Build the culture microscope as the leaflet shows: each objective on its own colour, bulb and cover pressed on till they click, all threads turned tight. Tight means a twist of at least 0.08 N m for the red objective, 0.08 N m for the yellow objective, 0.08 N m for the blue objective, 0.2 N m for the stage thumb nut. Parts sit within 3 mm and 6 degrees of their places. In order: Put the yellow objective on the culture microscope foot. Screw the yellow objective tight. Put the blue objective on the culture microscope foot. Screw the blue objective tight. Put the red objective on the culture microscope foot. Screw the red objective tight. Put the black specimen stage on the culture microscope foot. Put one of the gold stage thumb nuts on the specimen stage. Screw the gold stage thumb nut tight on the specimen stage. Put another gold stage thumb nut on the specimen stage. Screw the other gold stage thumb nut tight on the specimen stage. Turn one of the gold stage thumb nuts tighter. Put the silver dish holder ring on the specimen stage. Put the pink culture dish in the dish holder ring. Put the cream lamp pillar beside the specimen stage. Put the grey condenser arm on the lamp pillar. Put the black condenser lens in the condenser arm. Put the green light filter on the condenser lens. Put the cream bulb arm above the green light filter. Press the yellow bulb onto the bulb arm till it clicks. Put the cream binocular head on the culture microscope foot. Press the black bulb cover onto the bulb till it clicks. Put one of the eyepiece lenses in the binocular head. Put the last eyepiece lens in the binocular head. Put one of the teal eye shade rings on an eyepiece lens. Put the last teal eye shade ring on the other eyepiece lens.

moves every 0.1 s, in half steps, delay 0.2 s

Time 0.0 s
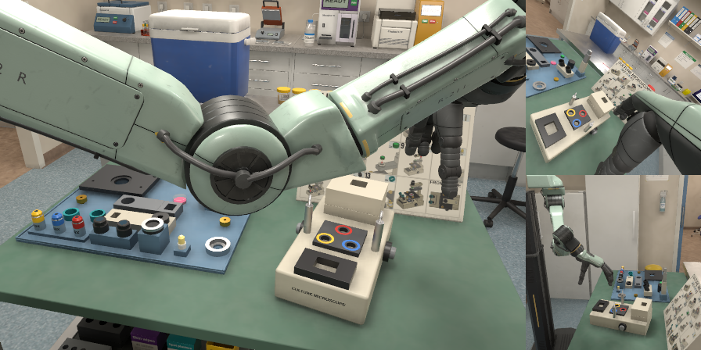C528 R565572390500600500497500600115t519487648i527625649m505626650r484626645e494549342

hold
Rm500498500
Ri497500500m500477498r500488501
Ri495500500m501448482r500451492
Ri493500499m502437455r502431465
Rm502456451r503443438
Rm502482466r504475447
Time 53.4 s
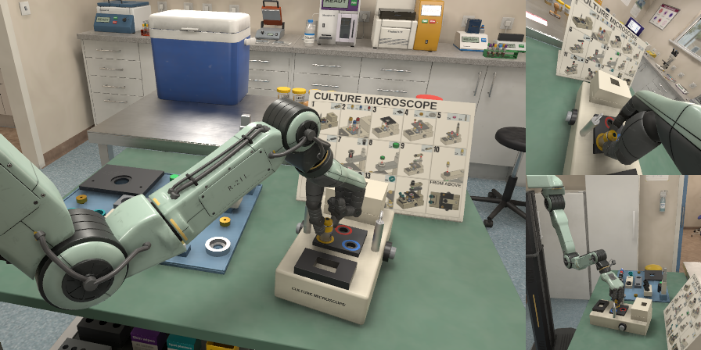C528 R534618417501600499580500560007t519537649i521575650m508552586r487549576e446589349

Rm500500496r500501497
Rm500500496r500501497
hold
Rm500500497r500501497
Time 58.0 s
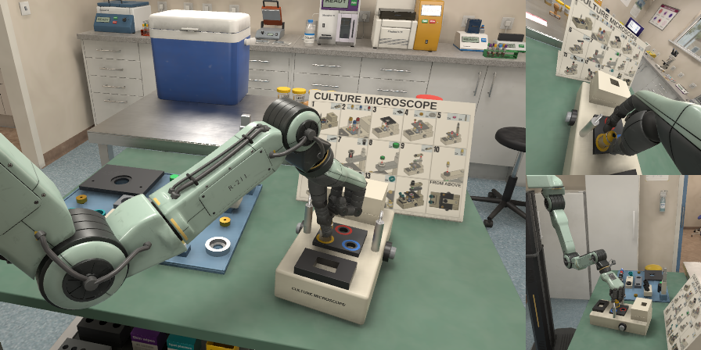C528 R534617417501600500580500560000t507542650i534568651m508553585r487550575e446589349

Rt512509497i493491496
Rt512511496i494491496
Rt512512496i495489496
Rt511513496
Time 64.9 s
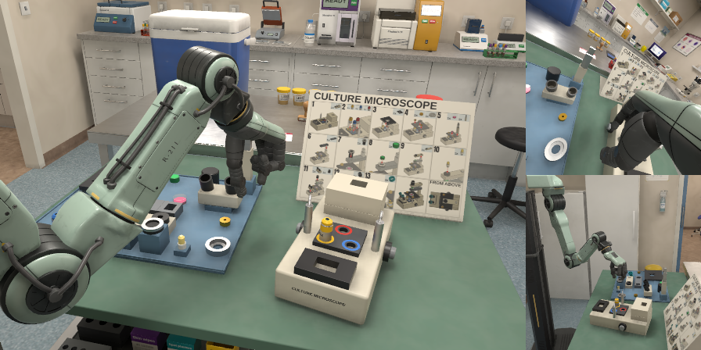C528 R493600423501600499559500581024t520526649i520586650m508552589r487549580e431594347

R393524516499476503500
R393524516501476502500
R393524516501476502500
R391522517499476503500
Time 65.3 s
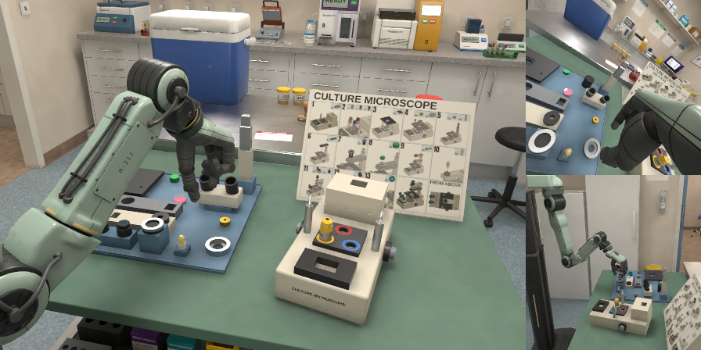C528 R470605427501600499543500590024t520526649i520586650m508552589r487549580e420597340

R393522516499478503500
R394522518501476502500
R393524516501476502500
R393522516502476504500
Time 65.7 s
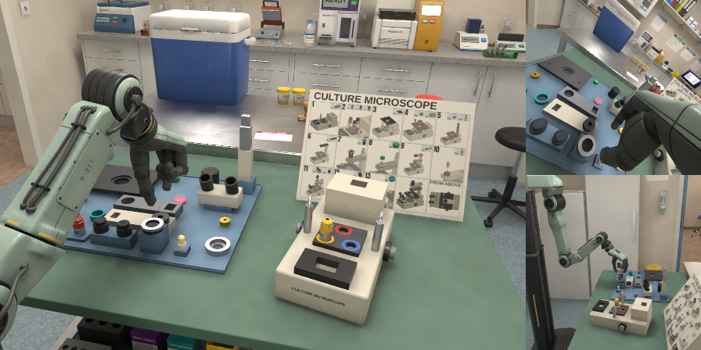C528 R446610430501600499527500596024t520526649i520586650m508552589r487549580e413599334

R393524516502476504500
R394522518501478502500
R393524516499478503500
R393524516501476502500
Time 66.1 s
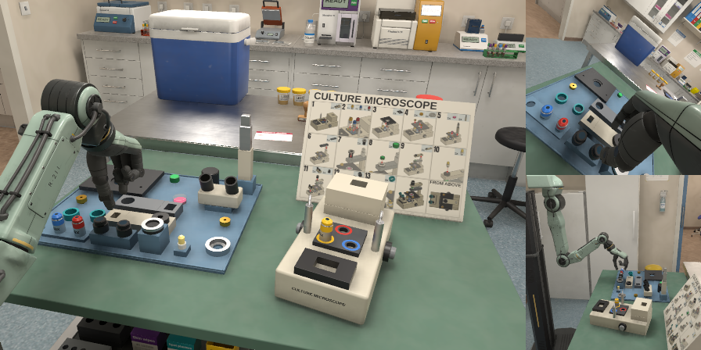C528 R423615434501600500509500600024t520526649i520586650m508552589r487549580e410599330

R397522516501478502500
R408520515501480502500
R431514511501484502500
R453508509500490504500
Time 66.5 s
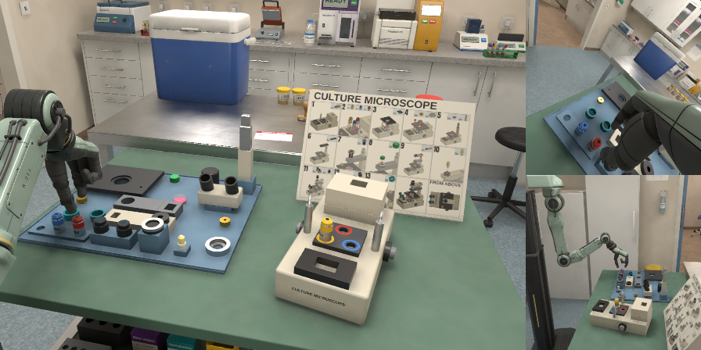C528 R400620437501600500492500600024t520526649i520586650m508552589r487549580e408599330

R475504504499494503500
R494502501501498502500
hold
hold
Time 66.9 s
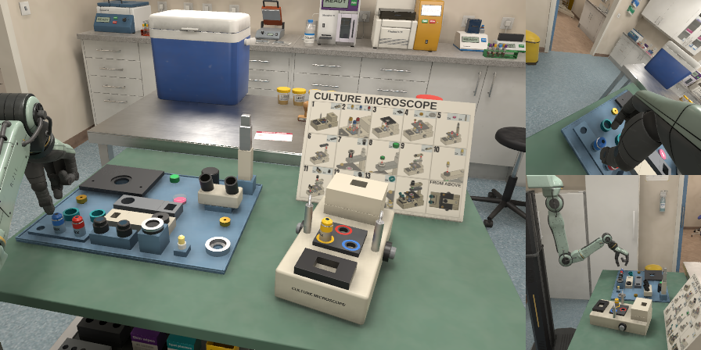C528 R388622439501600500484501599024t520526649i520586650m508552589r487549580e407599332

hold
hold
hold
R498512501
R498526501
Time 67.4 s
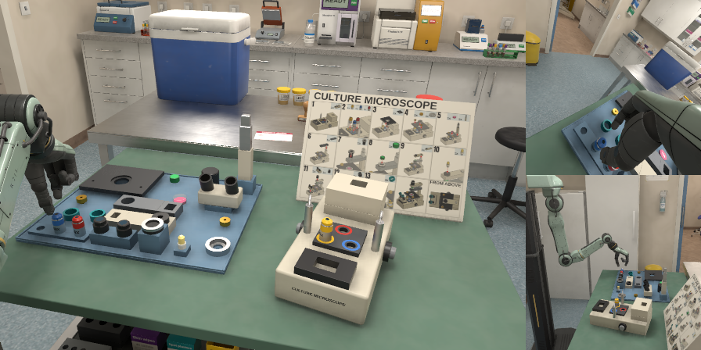C528 R389622439500600500484500599024t520526649i520586650m508552589r487549580e407599331

R500530500
R500528500t500504500i500498500
R500528500t500507500i500495500
R500526500i500495500
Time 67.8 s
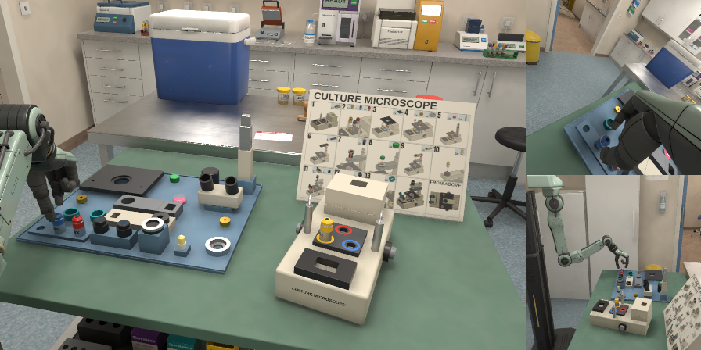C528 R388627439500600500484500599024t520526649i520586650m508552589r487549580e408599330

R500522500t499506500i500495500
R500516500t500505500i501495500
R500510500t500505500i501495500
R500502500t500506500i500494500
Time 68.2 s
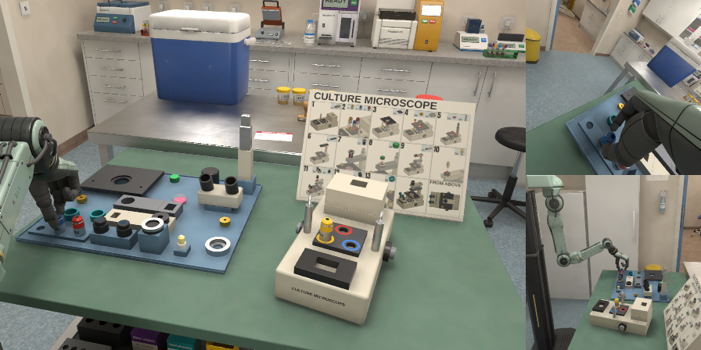C528 R388633439500600500484500599013t519534649i520580650m508552589r487549580e408599328

Rt500500499i500495500
Rt500503499i500497499
Rt501508498i501494498m500500498r500500498
Rt501514497i501491497m500500496r500500496
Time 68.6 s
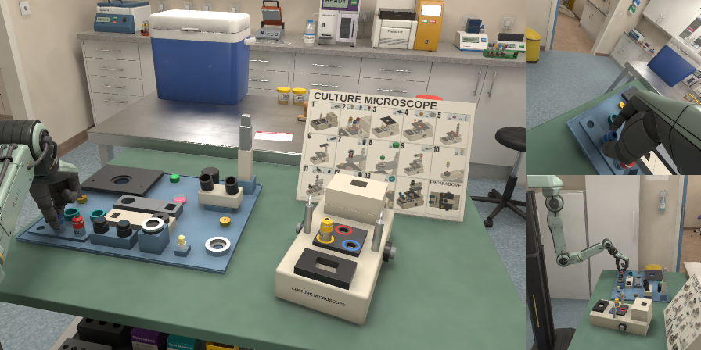C528 R388633439500600500484500599009t519536649i521576651m508552589r487549580e408599328

Rt501513496i501490497
Rt501513497i502488497m500500496r500500496
Rm500500496r500500497
Rt501512497m500500496r500500497
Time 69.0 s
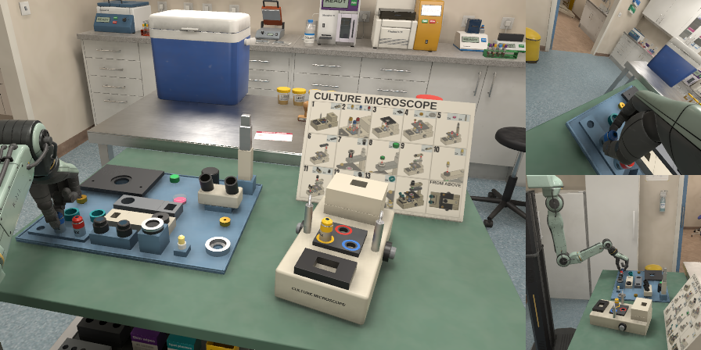C528 R388633439500600500484500599007t519538649i521576650m508552586r487549576e408599328

R500496500m500500496r500501497
R500482500
R503464501m500500496r500501497
R511442499
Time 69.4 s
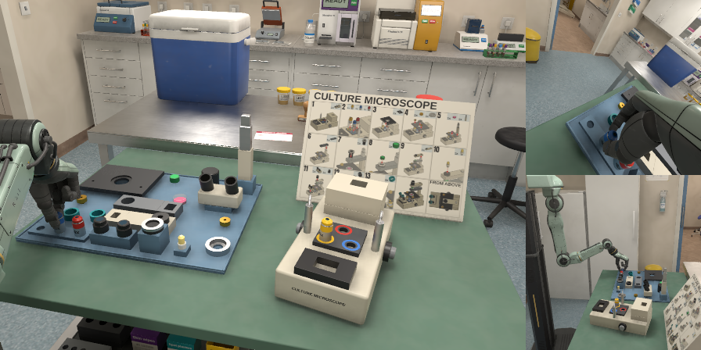C528 R388633439500600500484500599007t519538649i521576650m508552580r487549572e408599328

R522428495m500501497r500501497
R547428491
R573434489499498498500
R590446486
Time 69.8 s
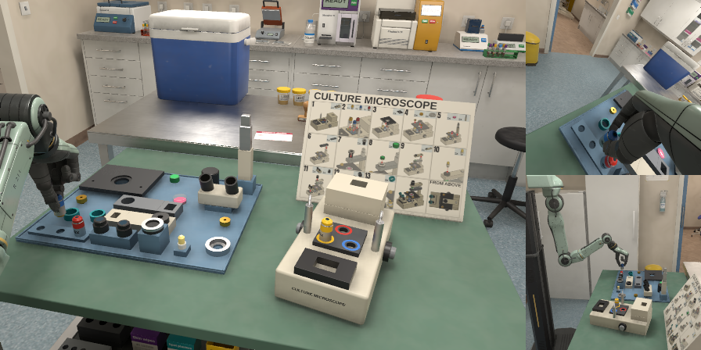C528 R392619438500600501484499599007t519538649i521576650m508553576r487551568e408599331

R600458483498496501500
R603470482
R608478482499498498500
R608486482499498498500
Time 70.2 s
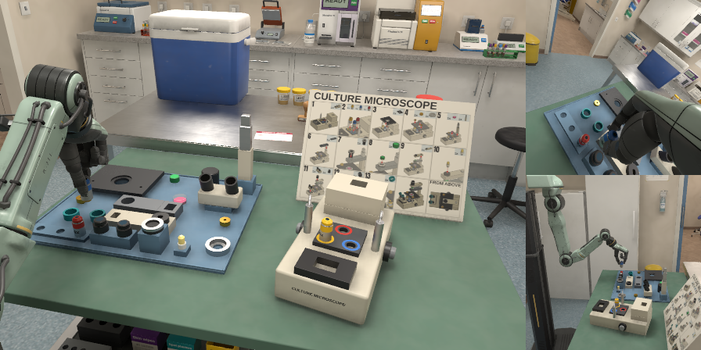C528 R412609435499600501481499598007t519538649i521576650m508553576r487551568e410599335

R608488482499498498500
R608490482499498498500
R608490482499498498500
R606490482499498498500
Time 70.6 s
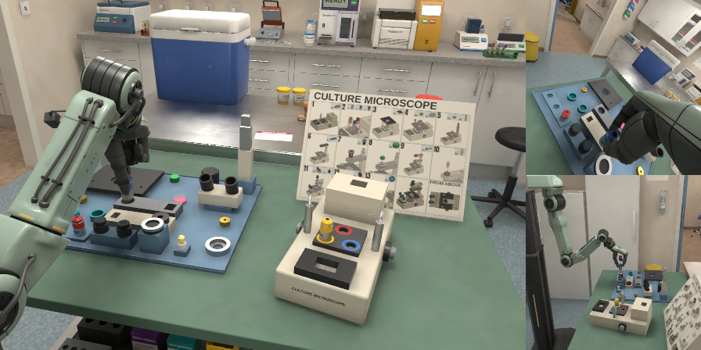C528 R435605431500600501480499598007t519538649i521576650m508553576r487551568e415598338

R606490482499498498500
R606490482500498500500
R606490482500498500500
R605490481499498498500
